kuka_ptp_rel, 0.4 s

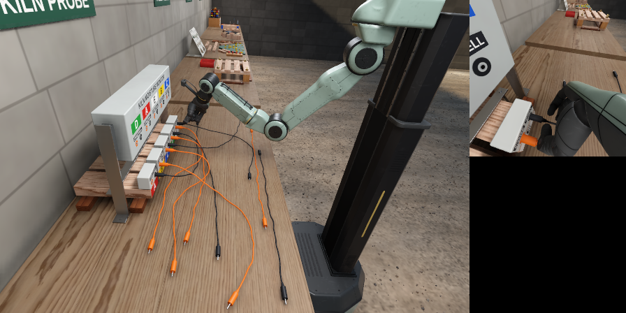R joints 14 33 90 -16 -97 87, 741 -196 80, 47 25 -85, -6 -95 -31, 10, tips 22 36 129, 24 77 130, 7 52 90, -13 48 80. Torso joints 610. Base. Camera 535 939 622, -3 -85 -53, -100 0 6

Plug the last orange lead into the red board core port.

PTP_REL {A1 1.32, A2 -1.52, A3 6.26, A4 -0.87, A5 -2.79, A6 -12.64}
GRIP(9.1)
